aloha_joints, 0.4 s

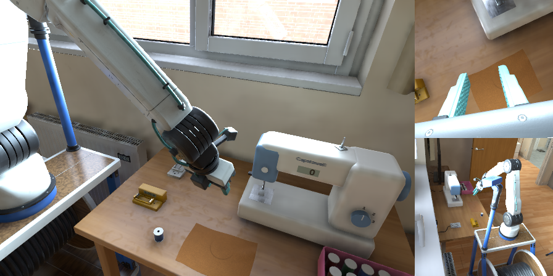R joints -7 19 115 42 43 -101, 771 143 207, 11 47 -87, 98 -21 1, 42. Camera 916 -306 611, -32 81 -49, 92 39 4
[-0.130, 0.332, 2.013, 0.734, 0.751, -1.767, 0.38]

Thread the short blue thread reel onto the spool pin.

[-0.071, 0.328, 2.203, 0.812, 0.728, -2.112, 0.38]
